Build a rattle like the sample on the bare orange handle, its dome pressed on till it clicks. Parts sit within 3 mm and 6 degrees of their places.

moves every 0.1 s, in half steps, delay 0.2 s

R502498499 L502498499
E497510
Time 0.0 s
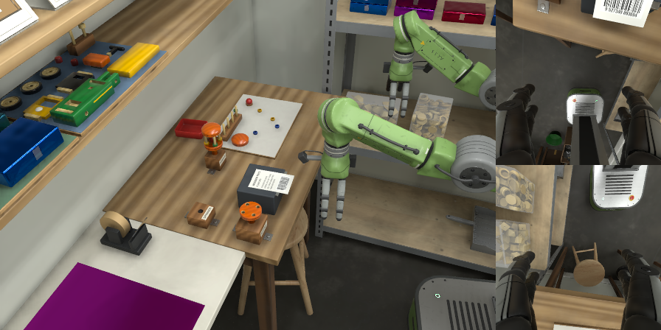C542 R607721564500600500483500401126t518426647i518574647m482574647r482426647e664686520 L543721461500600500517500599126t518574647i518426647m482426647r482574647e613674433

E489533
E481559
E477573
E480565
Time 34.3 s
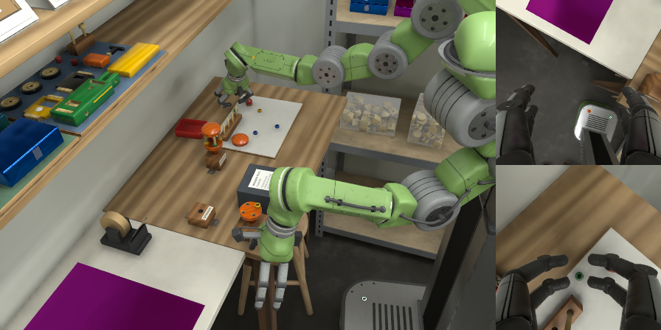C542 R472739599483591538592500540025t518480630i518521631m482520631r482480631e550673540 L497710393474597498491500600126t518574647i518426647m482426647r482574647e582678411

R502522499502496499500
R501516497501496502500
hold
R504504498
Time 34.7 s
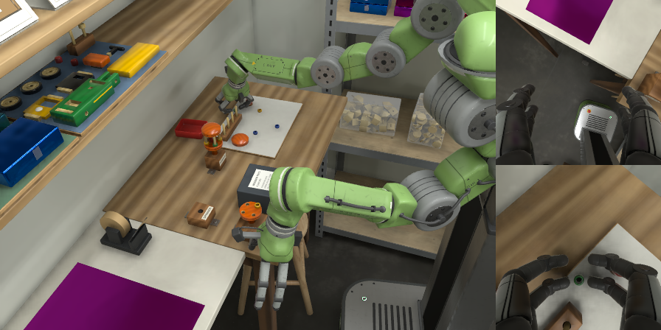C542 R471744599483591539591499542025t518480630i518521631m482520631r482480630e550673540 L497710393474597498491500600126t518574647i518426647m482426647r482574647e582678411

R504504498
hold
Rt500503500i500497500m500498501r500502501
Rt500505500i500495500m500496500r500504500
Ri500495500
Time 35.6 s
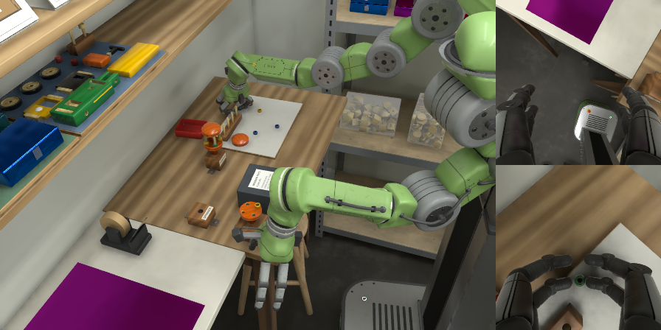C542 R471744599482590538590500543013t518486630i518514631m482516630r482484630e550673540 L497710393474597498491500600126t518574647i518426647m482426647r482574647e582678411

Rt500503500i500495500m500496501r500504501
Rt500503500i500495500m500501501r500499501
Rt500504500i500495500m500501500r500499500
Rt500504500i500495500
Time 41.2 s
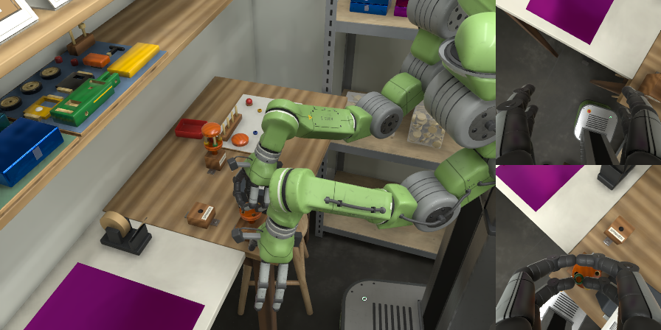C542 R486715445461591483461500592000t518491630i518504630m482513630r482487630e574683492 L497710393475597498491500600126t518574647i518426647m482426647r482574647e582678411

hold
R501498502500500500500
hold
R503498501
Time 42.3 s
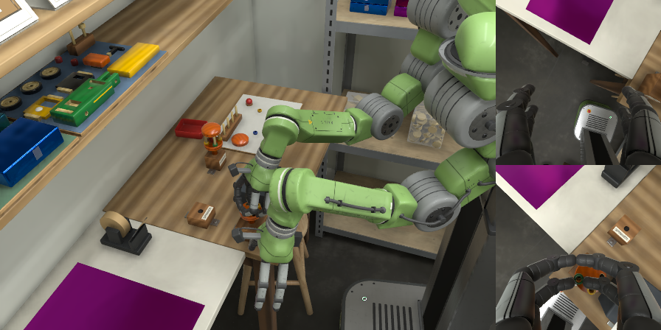C542 R486717446461591483460500592000t518491630i518504630m482513630r482487630e574683492 L497710393474597498491500600126t518574647i518426647m482426647r482574647e582678411

R503498503
hold
R503498501
Rt500502499
R503506501
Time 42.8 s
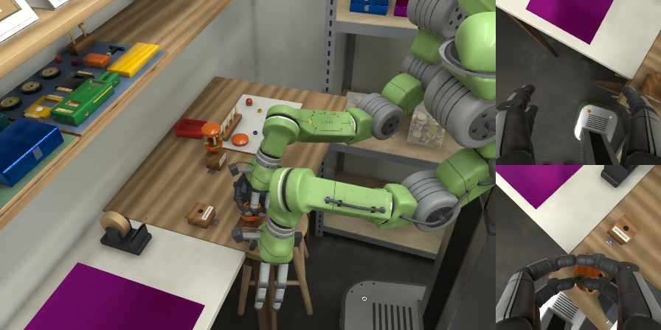C542 R486717446461591483460500592000t518491630i518504630m482514630r482487630e575683492 L497710393474597498491500600126t518574647i518426647m482426647r482574647e582678411

R504518500500498500500
R504522500
R503520501
R503514501
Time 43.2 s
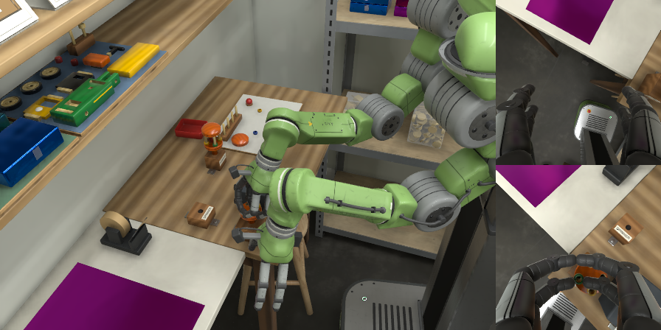C542 R486721446462591483460500592000t518491630i518504630m482514630r482487630e575684493 L497710393474597498491500600126t518574647i518426647m482426647r482574647e582678411

hold
Rt500501499
hold
hold
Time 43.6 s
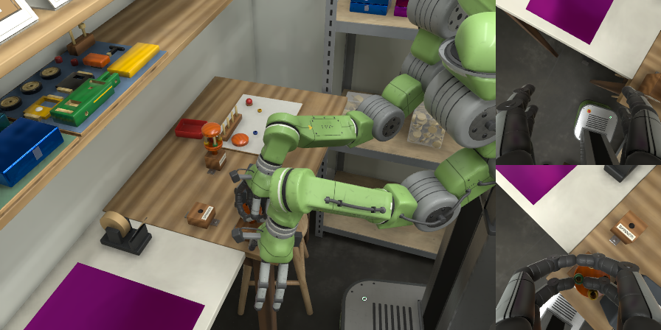C542 R487722446462591483460500591000t518491630i518504630m482513630r482487630e576685493 L497710393474597498491500600126t518574647i518426647m482426647r482574647e582678411

hold
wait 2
Rt500501500i500499499
Rt500496500i500506500m500502500r500498500
Rt500489502i500514501m500505501r500494501
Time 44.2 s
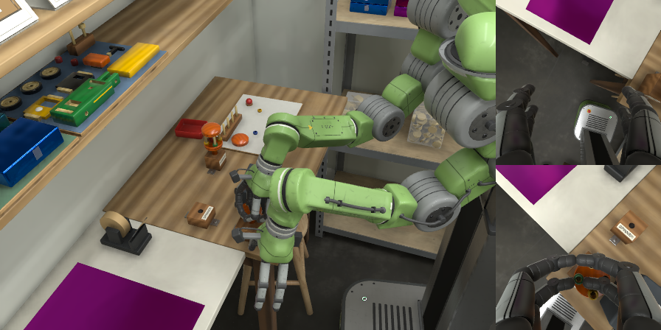C542 R487722446462591483460500591000t518491630i518504630m482513630r482487630e576685493 L497710393474597498491500600126t518574647i518426647m482426647r482574647e582678411

Rt500488501i500516501m500507501r500493501
hold
hold
hold
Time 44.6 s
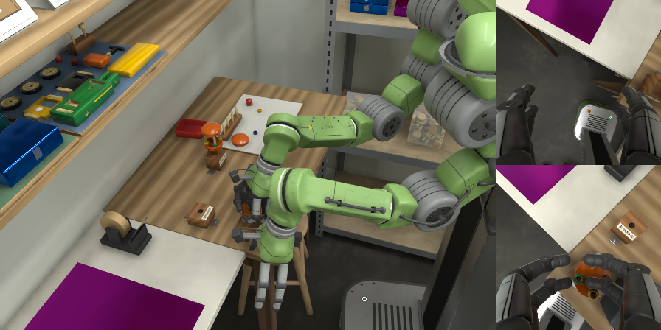C542 R486722446462591483460500591023t518480631i518519631m482519631r482481631e576685493 L497710393475597498491500600126t518574647i518426647m482426647r482574647e582678411

Rt500501500i500500499
Rt500501500
hold
R502490504
R503474505
R503468521498504501500
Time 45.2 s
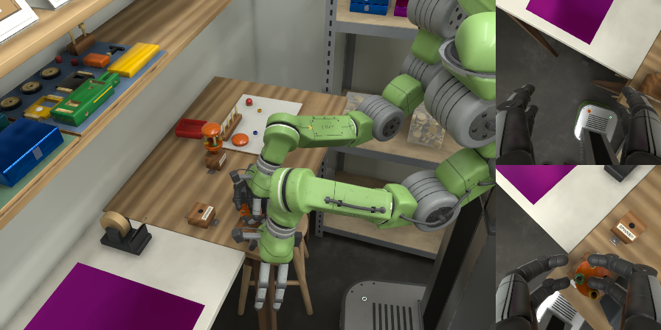C542 R486721446462591483460500591025t518480631i518520630m482520631r482480631e575685493 L497710393475597498491500600126t518574647i518426647m482426647r482574647e582678411

R504478551500510500500
R503490578500514500500
R502496596500516500500
R502500605500518500500
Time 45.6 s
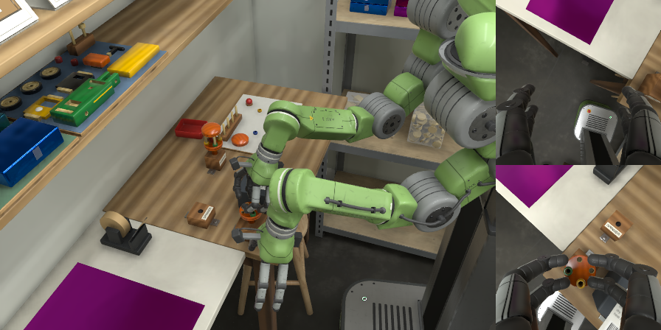C542 R487717458460591485467501594025t518480631i518520630m482520631r482480631e578685497 L497710393475597498491500600126t518574647i518426647m482426647r482574647e582678411

R504502604500518500500
R501500603502520499500
R501500603503520501500
R501502603503518501500
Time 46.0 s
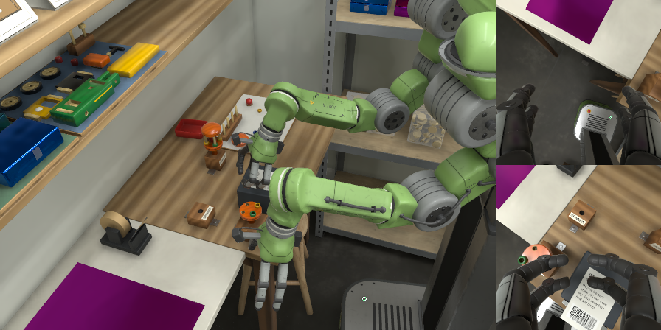C542 R487717479459591490479501598025t518480631i518520630m482520631r482480631e583687504 L497710393474597498491500600126t518574647i518426647m482426647r482574647e582678411

R503502602502518499500
R502500605500520500500
R502500605500520500500
R499502604502518499500
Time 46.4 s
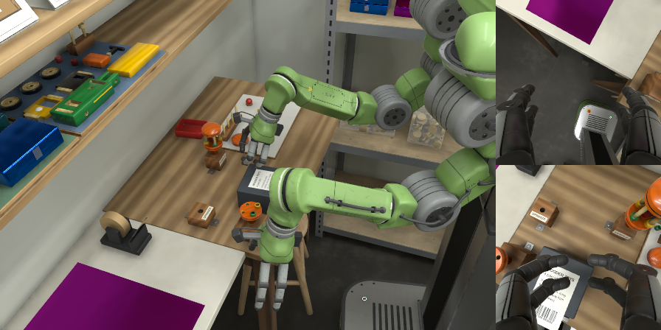C542 R487717504457590497495501600025t518480631i518520630m482520631r482480631e586688509 L497710393474597498491500600126t518574647i518426647m482426647r482574647e582678411

R494502602502518499500
R486502599503516501500
R475502598503514501500
R462504595502512499500
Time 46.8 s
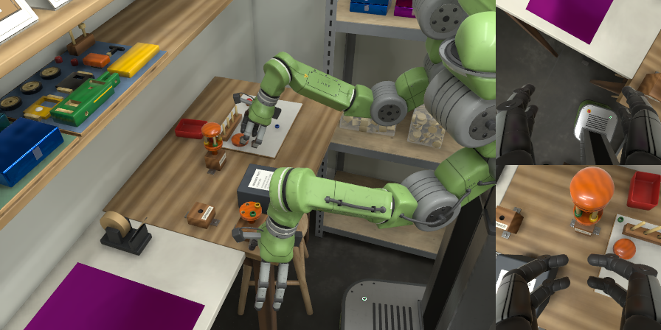C542 R485718524458591502506501600025t518480631i518520630m482520631r482480631e584688513 L497710393474597498491500600126t518574647i518426647m482426647r482574647e582678411

R453504590500510500500
R447502586501508502500
R442502584503508501500
R435506574503506501500
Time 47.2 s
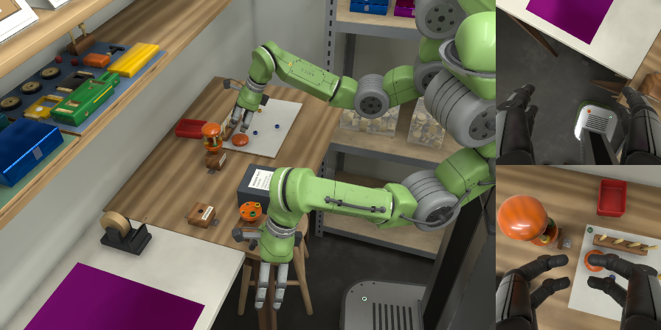C542 R474719547458591505514501599025t518480631i518520630m482520631r482480631e572684521 L497710393474597498491500600126t518574647i518426647m482426647r482574647e582678411

R424510555501504502500
R419520529
R422532503502498504500
R440542486502494504500
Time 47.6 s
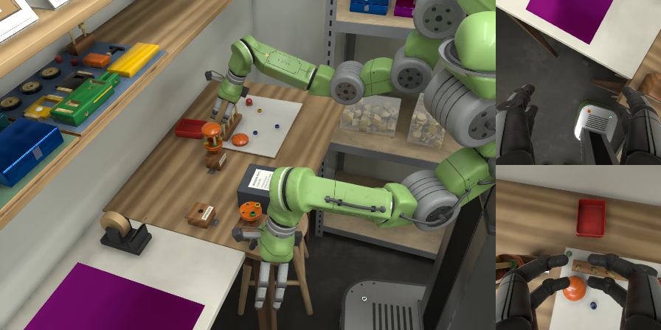C542 R459722558459591506517501599024t518480631i518520630m482520631r482480631e557677528 L497710393474597498491500600126t518574647i518426647m482426647r482574647e582678411

R469548477501492502500
R489548476501490502500
R499538478502492504500
R501524484501494502500
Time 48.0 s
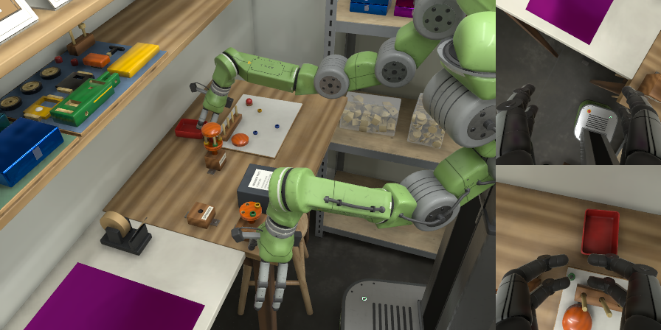C542 R450733555459591504511500599024t518480631i518520630m482520631r482480631e550675528 L497710393474597498491500600126t518574647i518426647m482426647r482574647e582678411

R500510491
R501502497
hold
R502498499
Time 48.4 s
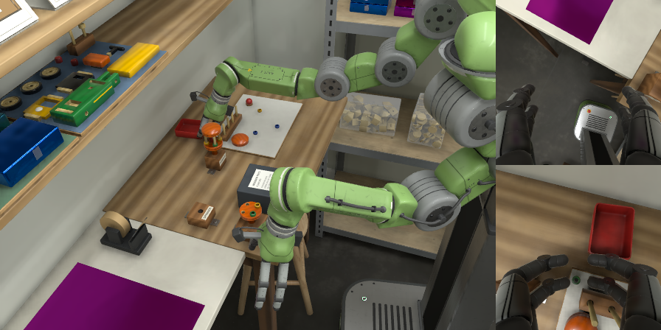C542 R450736553458591504508500600024t518480631i518520630m482520631r482480631e550675528 L497710393474597498491500600126t518574647i518426647m482426647r482574647e582678411

hold
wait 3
R501498497
hold
hold
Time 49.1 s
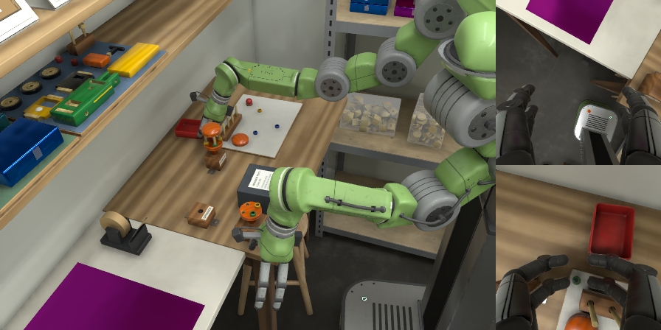C542 R450736552458591503508500600024t518480631i518520630m482520631r482480631e550676528 L497710393474597498491500600126t518574647i518426647m482426647r482574647e582678411

hold
R507508497498500501500t500501499i500499500m500498499r500501499
R513520494496500502500t500503498i500496498m500495498r500505498
R511528495496500502500t500501499i500499499m500498499r500502499e507518501
R507530497t500503499i500495498m500495498r500505498
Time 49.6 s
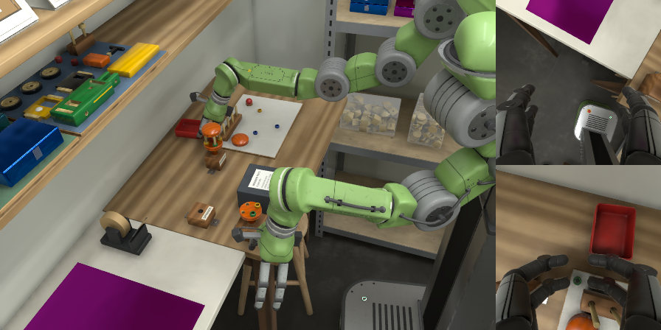C542 R451738551458590502508502600023t518481630i518519630m482519630r482481630e551677527 L497710393474597498491500600126t518574647i518426647m482426647r482574647e582678411

R505524497t500500501i500501501m500501501r500499501
R504516498t500501500i500498500m500498500r500502500
Rt500499501i500502502m500502502r500498502
Rm500502501r500498501
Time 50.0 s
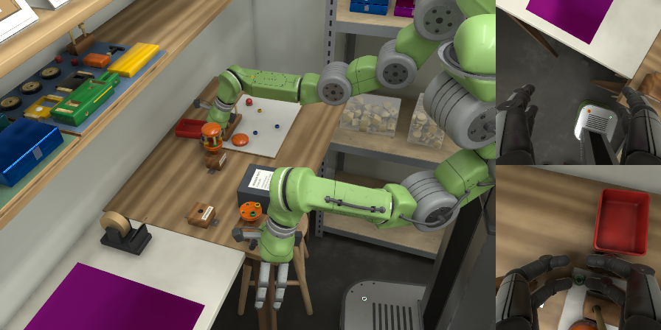C542 R452744551457590502508502600019t518482630i518517629m482517630r482483630e552679527 L497710393475597498491500600126t518574647i518426647m482426647r482574647e582679411

hold
Rm500503501
Rt500503500i500497500m500499501r500502500
Rt500506500i500495500m500496501r500505500
Ri500495500
Rt500504500i500495500m500496500r500505500
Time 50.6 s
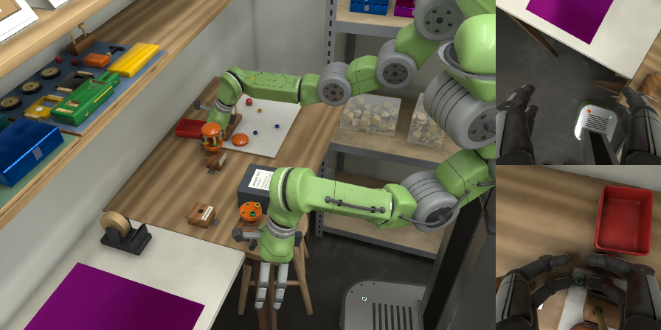C542 R452744551457590502508502600016t518484631i518516631m482516630r482484630e552679527 L497710393474597498491500600126t518574647i518426647m482426647r482574647e582679411

Rt500503500i500495500m500495500r500502500
Rt500503500i500495500m500501500r500499500
Rt500503500i500495500m500501500r500499500
Rt500503500i500495500m500501500
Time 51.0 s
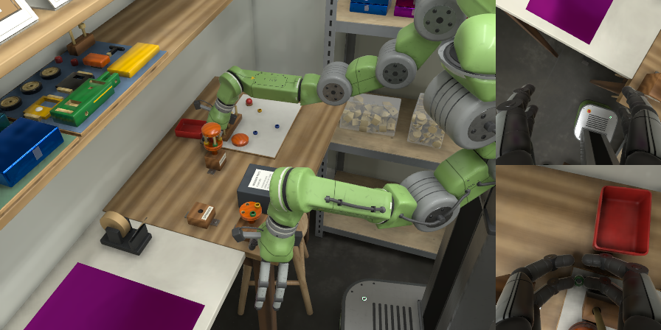C542 R452744551457590502508502600006t518489631i518511631m482514631r482486631e552679527 L497710393474597498491500600126t518574647i518426647m482426647r482574647e582679411

Rt500504500i500495500
Rt500504500
Rt500504500
Rt500500499i500497498m500498500r500502499
